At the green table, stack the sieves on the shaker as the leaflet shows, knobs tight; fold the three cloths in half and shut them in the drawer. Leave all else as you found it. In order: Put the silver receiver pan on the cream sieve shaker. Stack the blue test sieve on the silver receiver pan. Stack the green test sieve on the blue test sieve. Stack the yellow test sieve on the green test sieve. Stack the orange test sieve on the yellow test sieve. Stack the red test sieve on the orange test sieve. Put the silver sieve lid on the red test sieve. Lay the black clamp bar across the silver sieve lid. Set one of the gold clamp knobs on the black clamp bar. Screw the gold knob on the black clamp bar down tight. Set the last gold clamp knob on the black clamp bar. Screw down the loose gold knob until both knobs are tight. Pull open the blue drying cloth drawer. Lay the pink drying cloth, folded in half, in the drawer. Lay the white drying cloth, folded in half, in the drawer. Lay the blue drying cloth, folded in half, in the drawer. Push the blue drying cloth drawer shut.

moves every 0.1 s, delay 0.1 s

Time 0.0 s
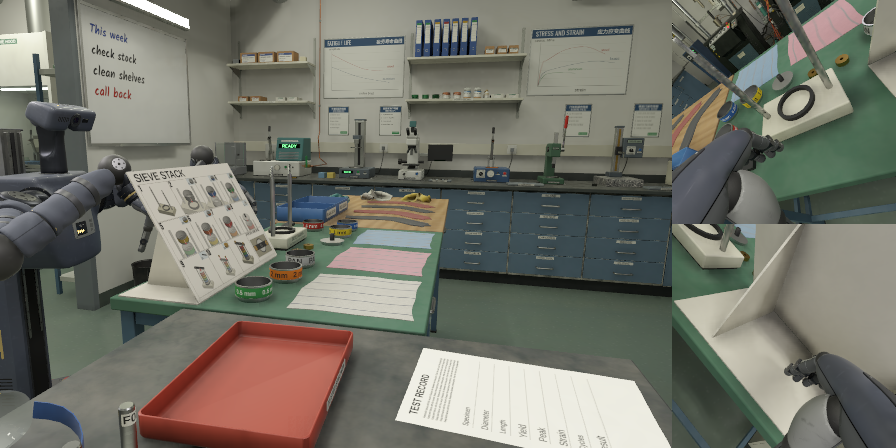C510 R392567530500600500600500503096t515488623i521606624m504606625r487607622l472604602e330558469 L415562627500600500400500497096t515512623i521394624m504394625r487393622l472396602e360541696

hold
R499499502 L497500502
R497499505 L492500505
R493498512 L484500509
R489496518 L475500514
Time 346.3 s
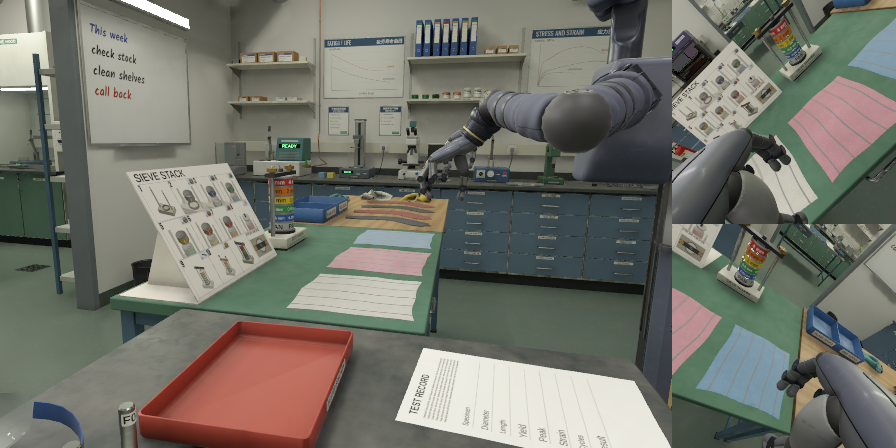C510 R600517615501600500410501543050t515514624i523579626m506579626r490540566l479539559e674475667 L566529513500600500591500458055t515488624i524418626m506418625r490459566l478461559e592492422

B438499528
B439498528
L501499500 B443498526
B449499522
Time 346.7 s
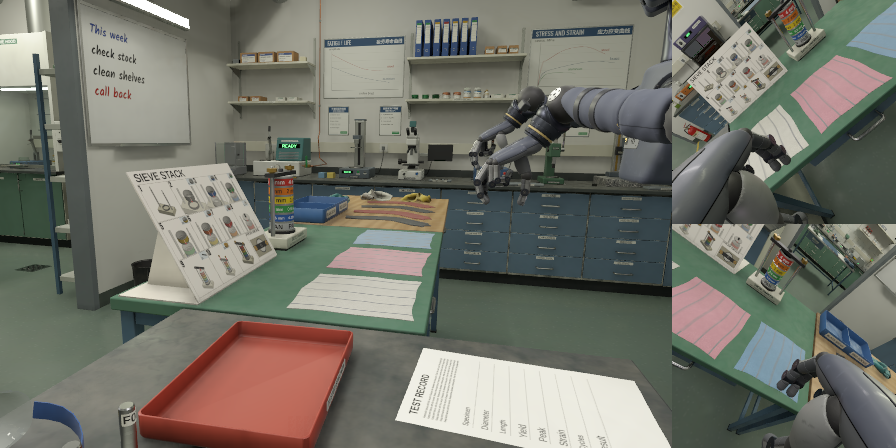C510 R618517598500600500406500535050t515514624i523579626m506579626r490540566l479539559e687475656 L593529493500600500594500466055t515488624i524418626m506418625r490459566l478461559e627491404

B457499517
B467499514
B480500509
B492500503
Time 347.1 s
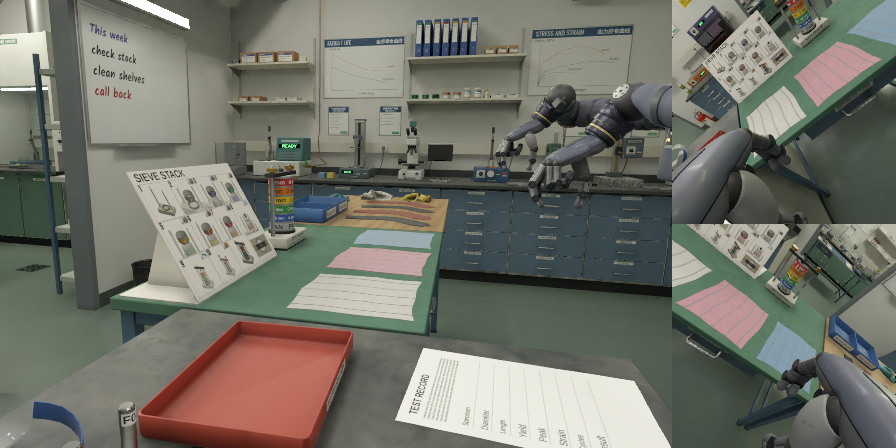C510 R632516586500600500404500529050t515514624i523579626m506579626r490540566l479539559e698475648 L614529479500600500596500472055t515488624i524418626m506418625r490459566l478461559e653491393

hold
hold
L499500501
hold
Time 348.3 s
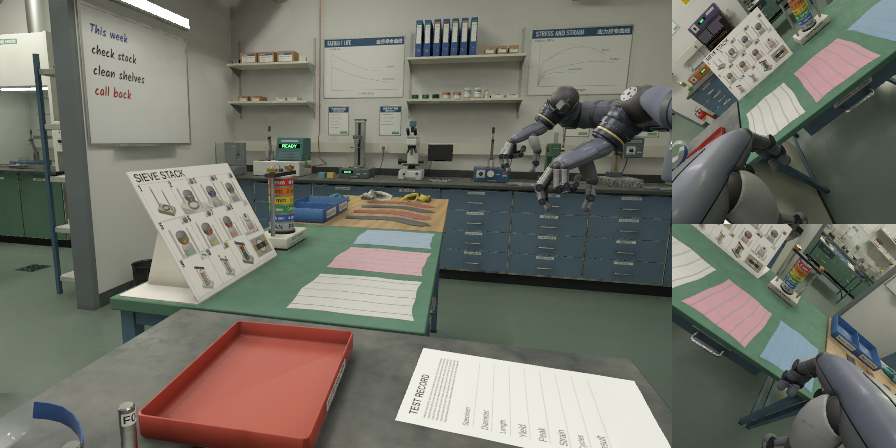C510 R633519585500600500404500529050t515514624i523579626m506579626r490540566l479539559e699477647 L615531479500600500596500473055t515488624i524418626m506418625r490459566l478461559e656493393

R499523500e500522500 L499523500e500522500
R500527500e500524500 L500527500e501523500
R500523500e500522500 L500523500e501521500
R500517500e500518500 L500517500e500518500
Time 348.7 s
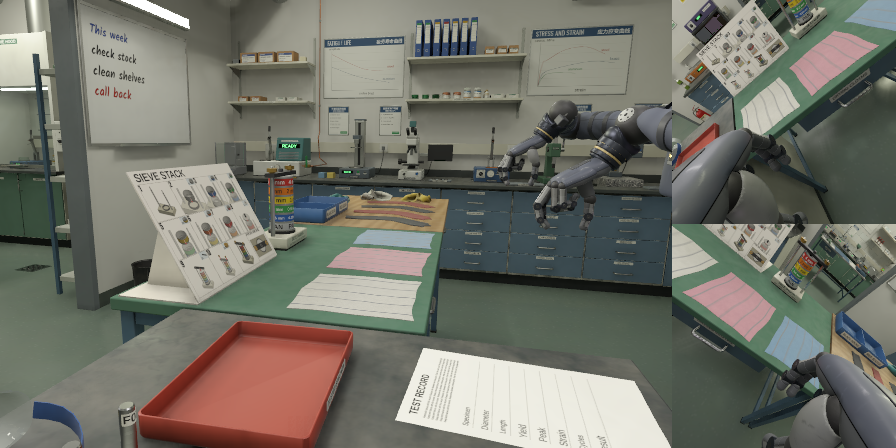C510 R633529585501600500404501529050t515514624i523579626m506579626r490540566l479539559e699487647 L615541479500600500596500473055t515488624i524418626m506418625r490459566l478461559e656503393

R500517500e500518500 L500517500e500517500
R500517500e500517500 L500517500e500517500
R500516500e500516500 L500516500e500516500
R500515500e500515500 L501515500e500516500
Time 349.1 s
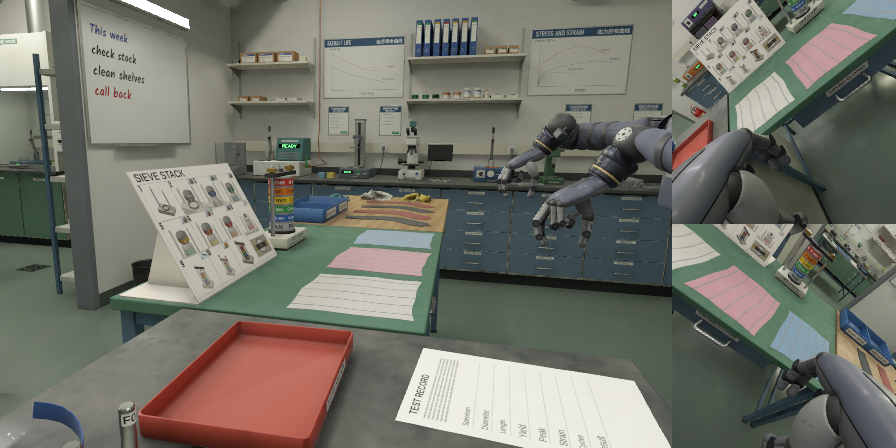C510 R633537585500600500404500529050t515514624i523579626m506579626r490540566l479539559e699495647 L615549479500600500596500473055t515488624i524418626m506418625r490459566l478461559e656511393

R501516500e500516500 L501516500e500516500
R501516500e500516500 L500517500e500516500
R500516500e500516500 L500517500e500516500
R500516500e499516500 L500516500e500516500
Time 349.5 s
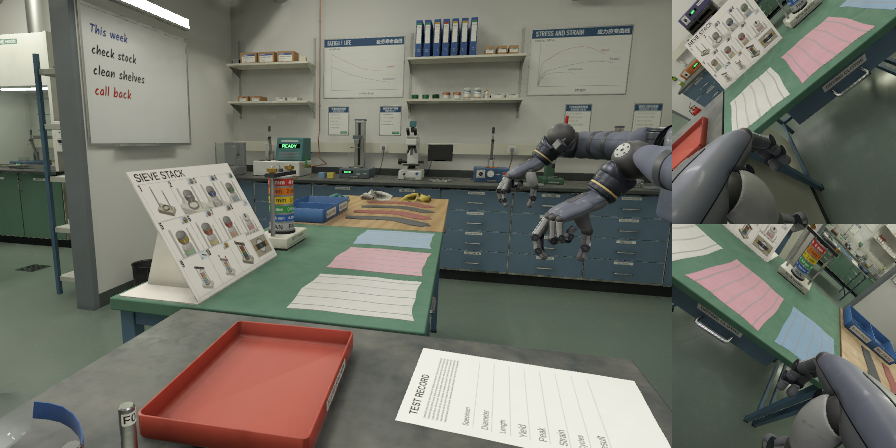C510 R633544585500600500404500529050t515514624i523579626m506579626r490540566l479539559e699502647 L615557479500600500596500473055t515488624i524418626m506418625r490459566l478461559e656518393

R500515499e499516500 L500514500e500516500
R500514499e500515500 L500514500e500515500
R500514500e500514500 L500514500e499514500
R500517501e500517500 L500517500e500517500
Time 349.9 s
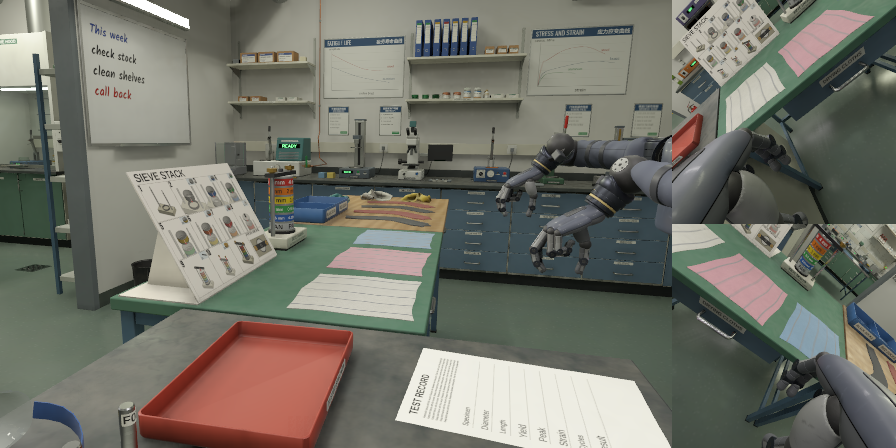C510 R633551585500600500404500529050t515514624i523579626m506579626r490540566l479539559e699509647 L615564479500600500596500473055t515488624i524418626m506418625r490459566l478461559e656525393

R500517500e500517500 L500516499e500517500
R500517500e500518500 L500517500e500518500
R500515500e500517500 L500516500e499518500
R500511500e500514500 L500511500e499516500
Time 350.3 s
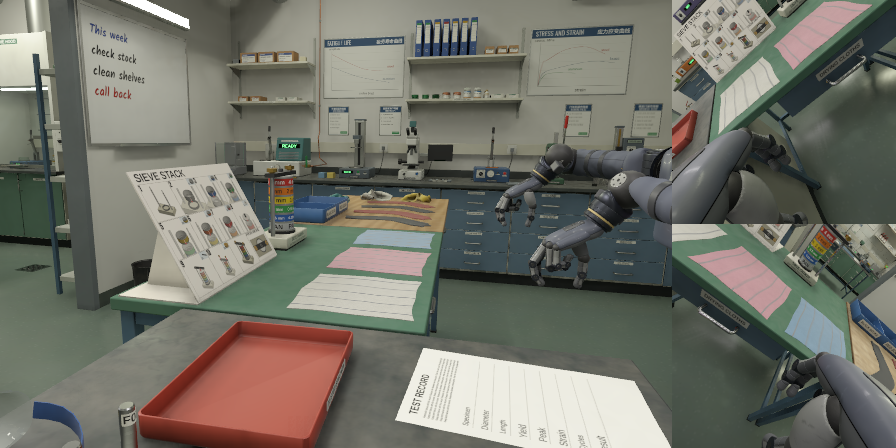C510 R633559585500600500404500529050t515514624i523579626m506579626r490540566l479539559e699516647 L615571479500600500596500473055t515488624i524418626m506418625r490459566l478461559e656532393

R500505500 L500505500
R500501500
hold
hold
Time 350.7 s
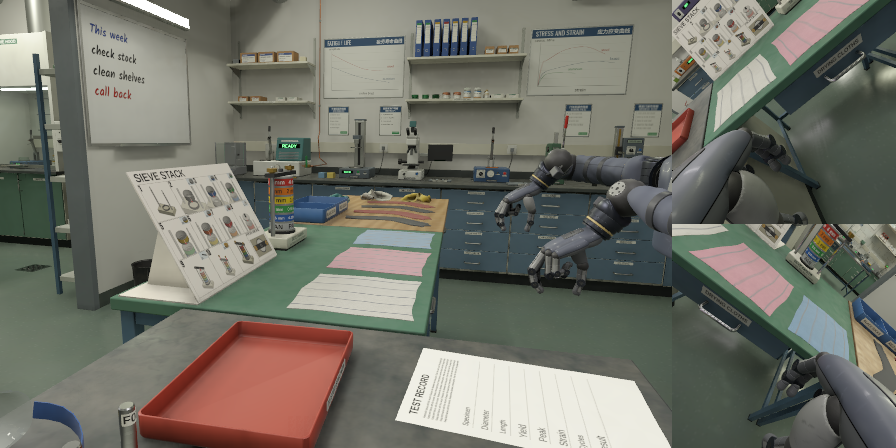C510 R633561585500600500404500529050t515514624i523579626m506579626r490540566l479539559e699520647 L615574479500600500596500473055t515488624i524418626m506418625r490459566l478461559e655537393

hold
Lt501499500i500498500
Lt521488500i501486499m500493502r500500502
Lt546466491i502469494m500477503r499498524l501502508
Lt552444474i503451480m499446490r495464551l495488535
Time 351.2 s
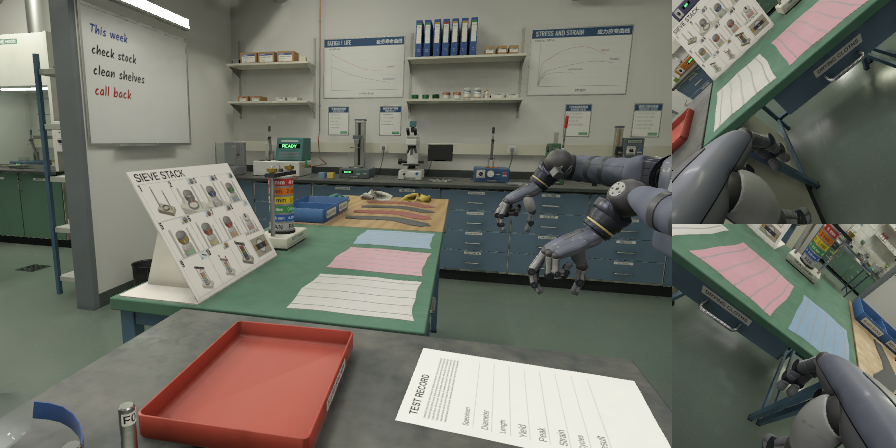C510 R633562585500600500404500529050t515514624i523579626m506579626r490540566l479539559e699520647 L615574479500600500596500473056t528483625i524410625m506414627r490460568l479461559e656537393

Lt530432458i502454473m498442479r493411538l486450543
Lt497438457i501472480m498457477r494405509l479424521
Lt484462473i500489490r497433480l483434494
Lt490486489i500499498m500498497r500482489l493472489
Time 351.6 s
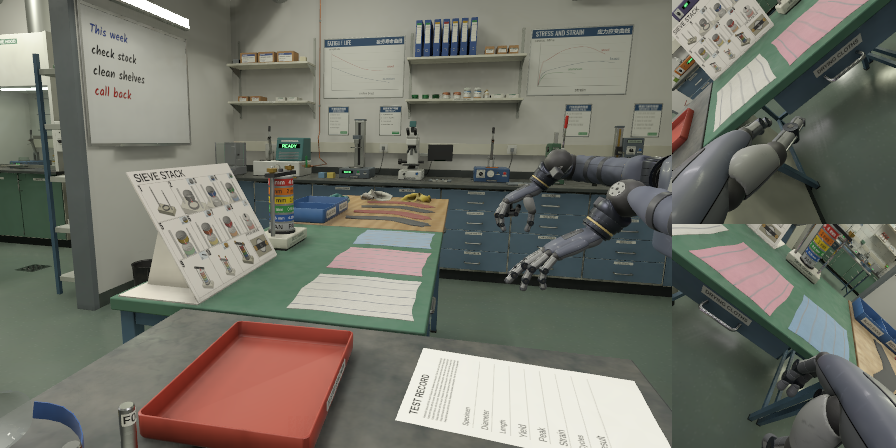C510 R633562585500600500404500529050t515514624i523579626m506579626r490540566l479539559e699520647 L615574479500600500596500473036t568406580i527359600m505350607r483370611l462401602e655537393

Lt497498499i499512508m500505504r500499498l499491493
Lt502502503i498534514m500527514r501515509l502502501
Lt503504503i497551507m500549511r503536511l505518507
Lt503505504i498543499m500553501r503545505l508536505
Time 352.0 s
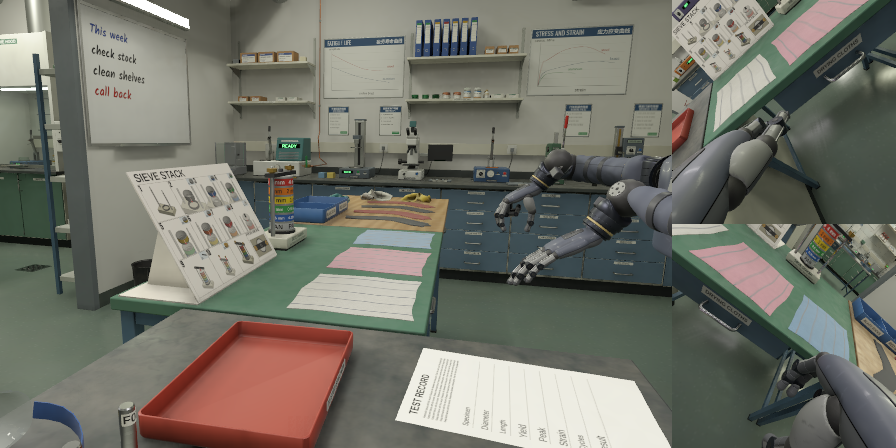C510 R633562585500600500404500529050t515514624i523579626m506579626r490540566l479539559e699520647 L615574479500600500596500473010t561400577i525383612m505367617r484371609l460387593e656537393

Li499526492m500538492r502542494l507538496
Lr501523493l504525493
Lm500506497
Lt501500500r500504498l501504498
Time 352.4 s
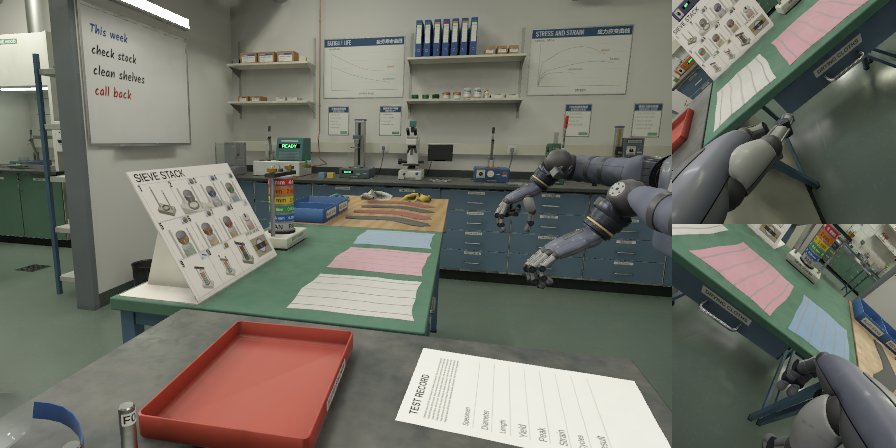C510 R633562585500600500404500529050t515514624i523579626m506579626r490540566l479539559e699520647 L615574479500600500596500473000t564404580i523419605m505415612r486419608l467429593e656537393

Lt505503500i500501500l500502501
Lt502502499l502502501
hold
Lt501502499l502502501
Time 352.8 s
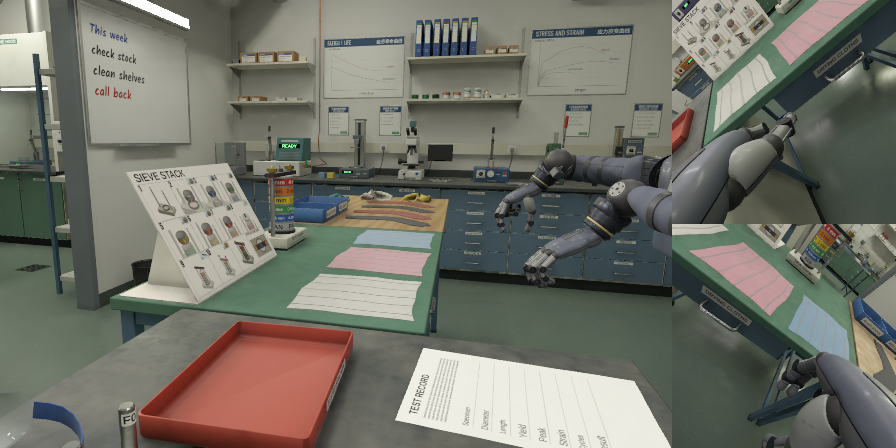C510 R633562585500600500404500529050t515514624i523579626m506579626r490540566l479539559e699520647 L615574479500600500596500473000t566406579i523420605m505416611r486422606l469432593e656537393

Ll501502501
Lt502502499l501502501
Lt502503499l501502501
Lt503503499
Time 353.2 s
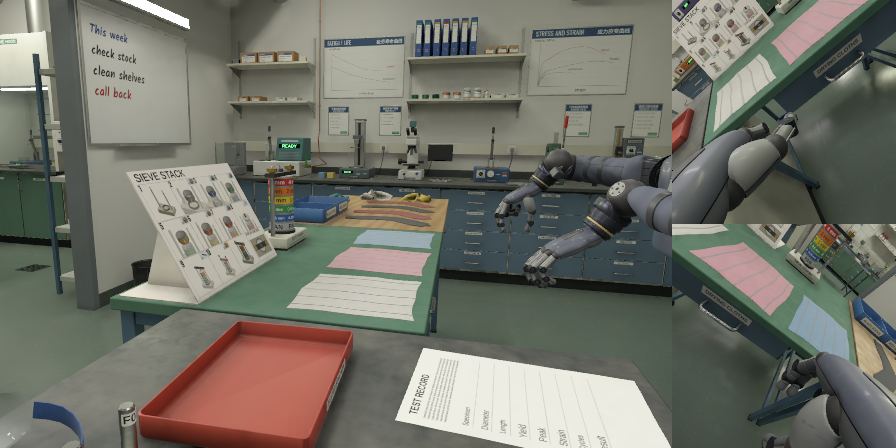C510 R633562585500600500404500529050t515514624i523579626m506579626r490540566l479539559e699520647 L615574479500600500596500473000t568408578i523420605m505416611r486422606l471434594e656537393

Lt504504500l500502501
Lt506505500l500502501
Lt507505500l500502501
Lt507505500l500502501
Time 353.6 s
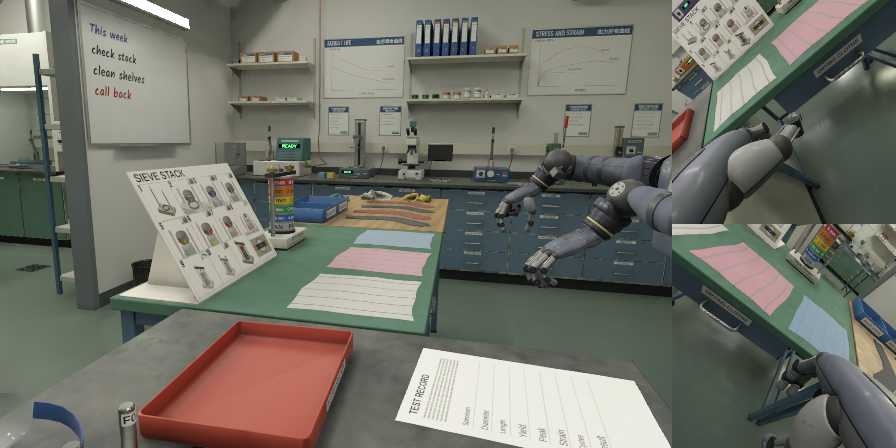C510 R633562585500600500404500529050t515514624i523579626m506579626r490540566l479539559e699520647 L615574479500600500596500473000t573413578i523420605m505416611r486422606l471436596e656537393

Lt507506500
Lt506505500l500501501
L499501502500500501500t505505500l500500501
L498503506501500503500t505505500l500499501
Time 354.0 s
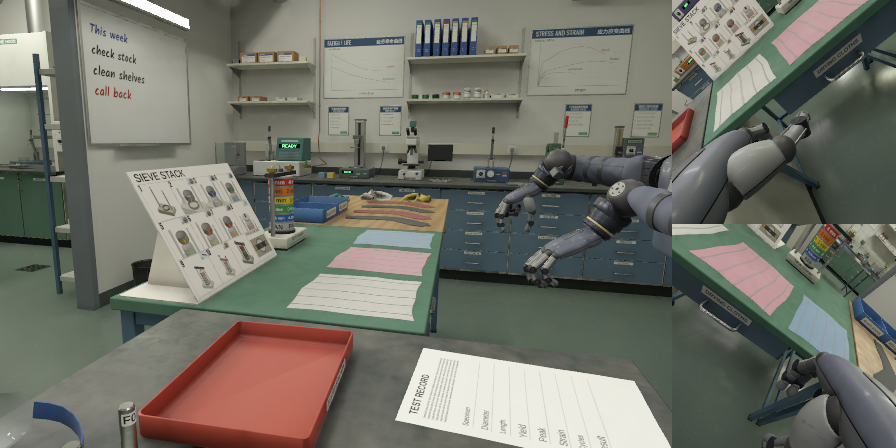C510 R633562585500600500404500529050t515514624i523579626m506579626r490540566l479539559e699520647 L615574479500600500596500473000t581420578i523420605m505416611r486422606l471438597e656537393

L496506511501500505500t505505500l500499501
L494509516502500507500t505505499l500499501
L492512521503500509500t504505499l500499501
L491514524503500511500t504505499l500499501
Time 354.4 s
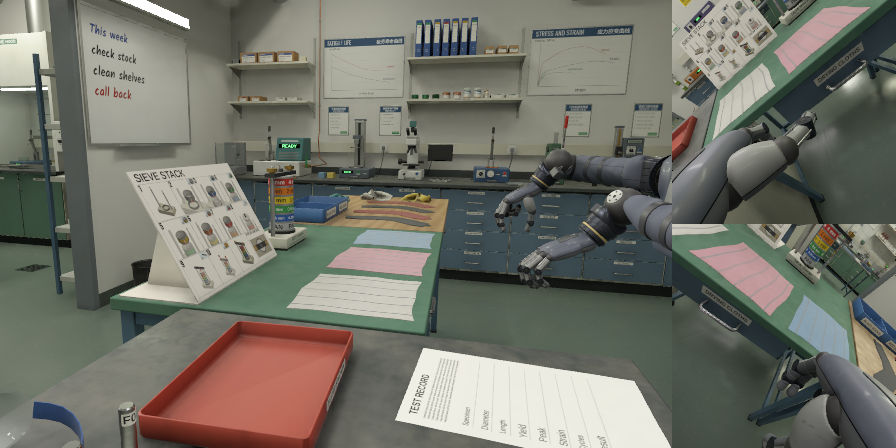C510 R633562585500600500404500529050t515514624i523579626m506579626r490540566l479539559e699520647 L612577485491600503596509473000t587426577i523420605m505416611r486422606l471436598e653541396

L490515526503500513500t504505499l500499501
L489516528504500514500t505506499l500499501
L489517529504500514500t504505499l500499501
L489517529504500513500t504505499l500499501
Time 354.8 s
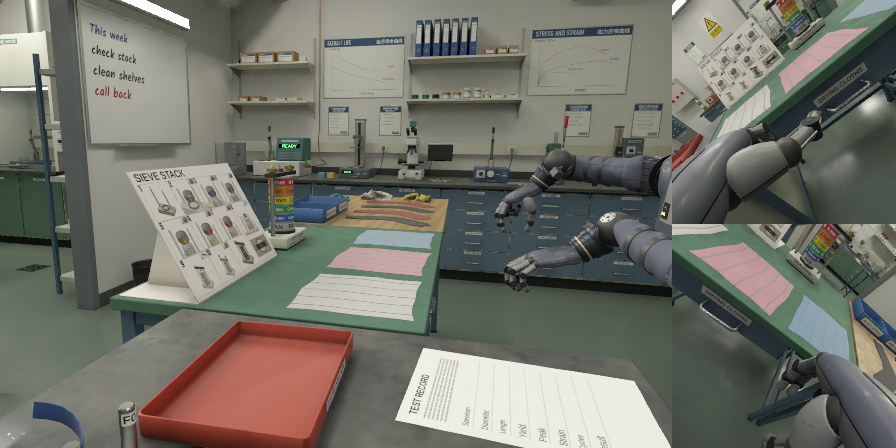C510 R633562585500600500404500529050t515514624i523579626m506579626r490540566l479539559e699520647 L607584497472596508592529474000t592432576i523420605m505416611r486422606l471435599e648554404

L489516528504500513500t503505499l500499501e496526523
L489516528503500514500t503505499l500499501e497525524
L489517528504500514500t503505499l500499501e500525525
L489517529504500514500t503505499l500499501e501524525
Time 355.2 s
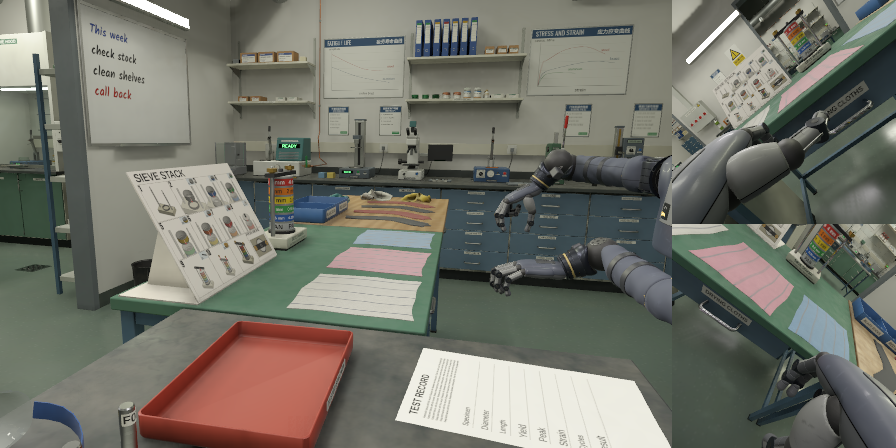C510 R633562585500600500404500529050t515514624i523579626m506579626r490540566l479539559e699520647 L601592510453588513584548476005t596438575i523420605m505416611r486422606l471433601e647566415

L488517528504500514500t503505499l500498501
L488517528504500513500t503505499
L489517528504500513500t503505499l500498501
L489517529504500513500t503505499
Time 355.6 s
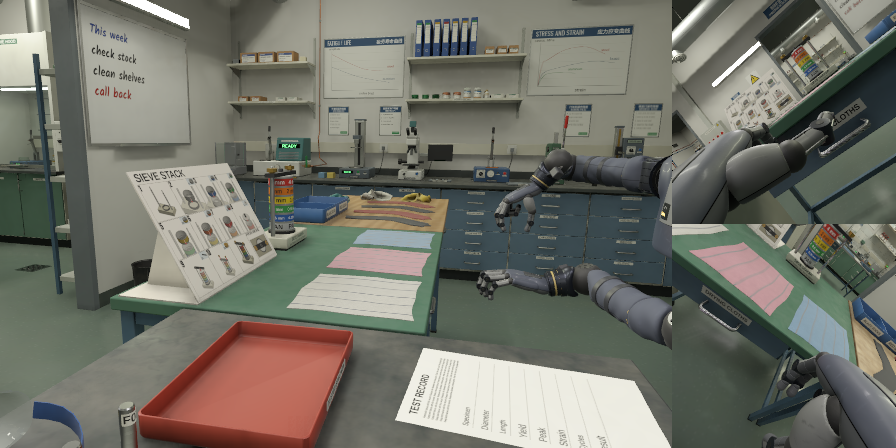C510 R633562585500600500404500529050t515514624i523579626m506579626r490540566l479539559e699520647 L596599523437575518573566480011t599444574i523420605m505416611r486422606l471431602e648577426

L488517529504500514500t503505499e501516530
L488517528504500514500t502505499l500499501e500513532
L488517528504500513500t502505499e501512533
L489517528503500513500t502505499l500499501e501511536
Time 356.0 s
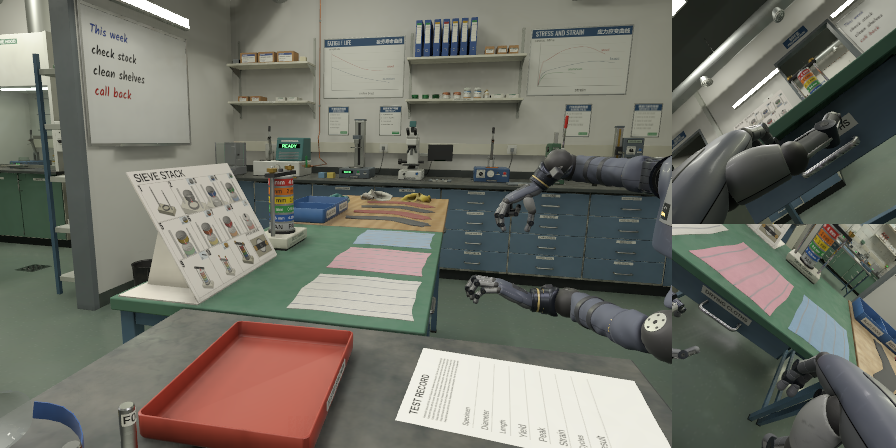C510 R633562585500600500404500529050t515514624i523579626m506579626r490540566l479539559e699520647 L590606536423560521557580484017t603450572i523420605m505416611r486422606l471430603e649584440

L489516527503500512500t502505498l499498501e501509537
L490515524503500511500t502505498e501506535
L492512520503500509500t502505498l500498501
L494509515502500507500t502505498l500498501
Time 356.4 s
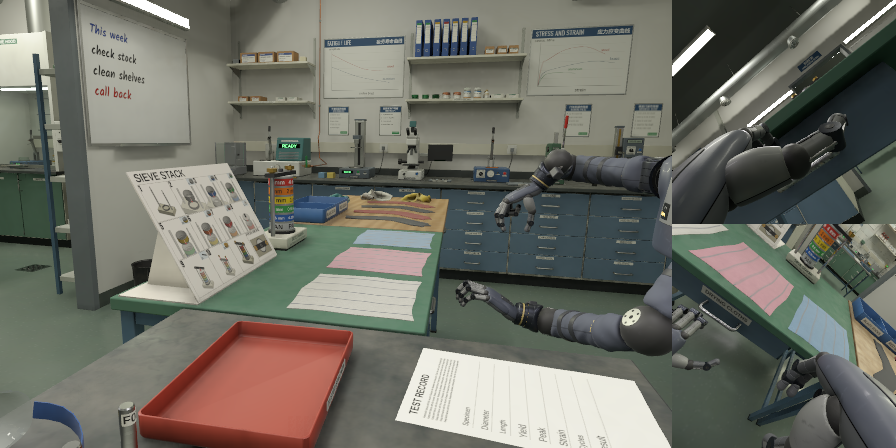C510 R633562585500600500404500529050t515514624i523579626m506579626r490540566l479539559e699520647 L585613548413543524542590488023t605456571i523420605m505416611r486422606l471428604e649588456

L495506509501500505500t502505498
L497504505t502505498l500498501
Lt502505498
L500500500500500500500t502505498l500498501
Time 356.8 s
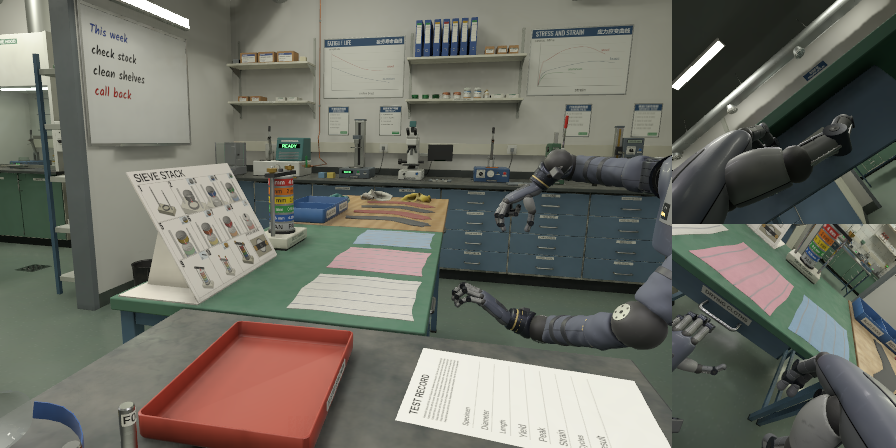C510 R633562585500600500404500529050t515514624i523579626m506579626r490540566l479539559e699520647 L583615552411538525536593490029t607462568i523420605m505416611r486422606l471425605e650589464

Ll500498500
Ll500498500
L500500500l500498500
L499500500t500501500
L498500501
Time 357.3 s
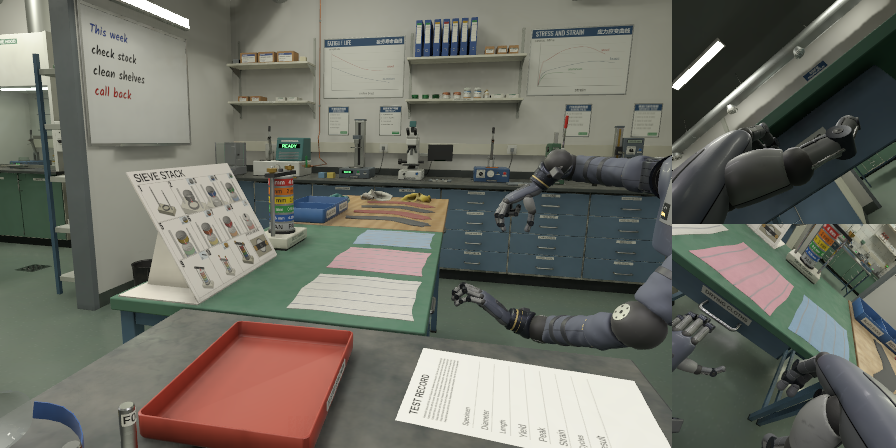C510 R633562585500600500404500529050t515514624i523579626m506579626r490540566l479539559e699520647 L583615552411538525536593490033t609466567i523420605m505416611r486422606l471422606e650589464

L496499501l499499501
L495499501
L495500501l500499500
L495500502l500498500
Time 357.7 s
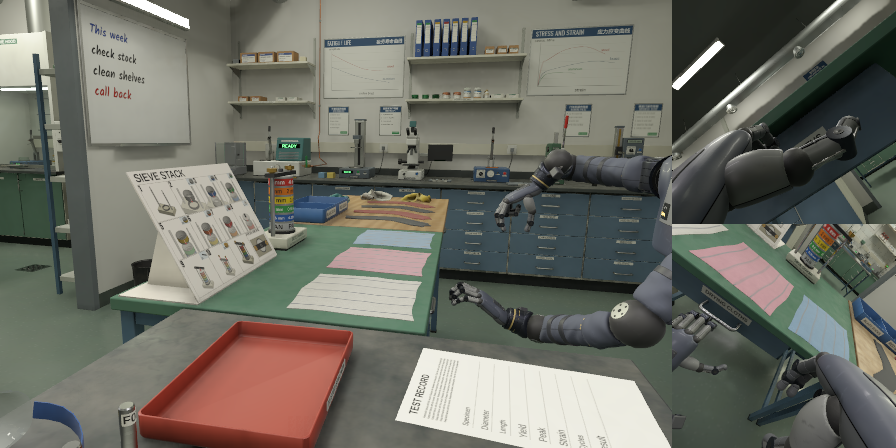C510 R633562585500600500404500529050t515514624i523579626m506579626r490540566l479539559e699520647 L581615552411538525536593490033t609466567i523420605m505416611r486422606l470421607e649588465

L494500502
L494500501
L495500501l500498500
L495499501
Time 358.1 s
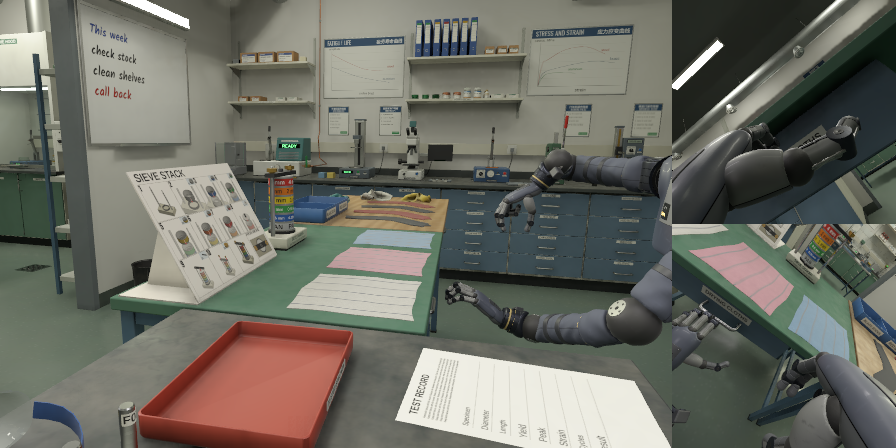C510 R633562585500600500404500529050t515514624i523579626m506579626r490540566l479539559e699520647 L579615553411538525536593490033t609466567i523420605m505416611r486422606l470419607e649588466

L495499501
L495500501
L495500502l500499500
L495499502
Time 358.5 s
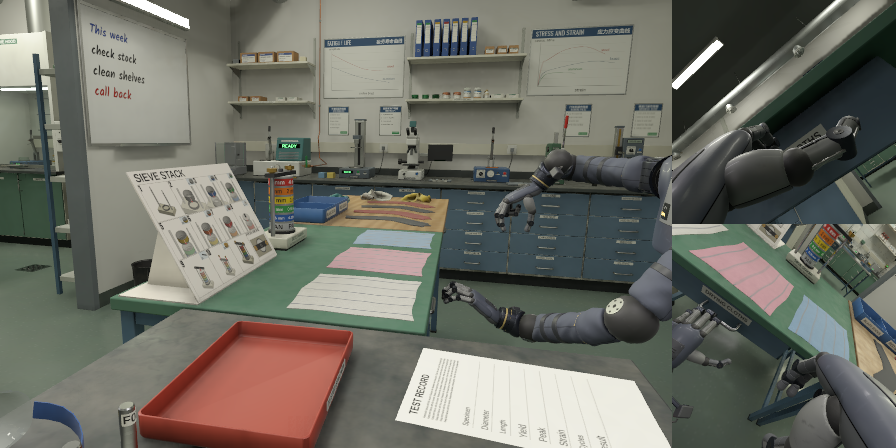C510 R633562585500600500404500529050t515514624i523579626m506579626r490540566l479539559e699520647 L576615553411538525536593490033t609466567i523420605m505416611r486422606l471418607e648587468

L494499501
L494500501
L495500501
L495500501
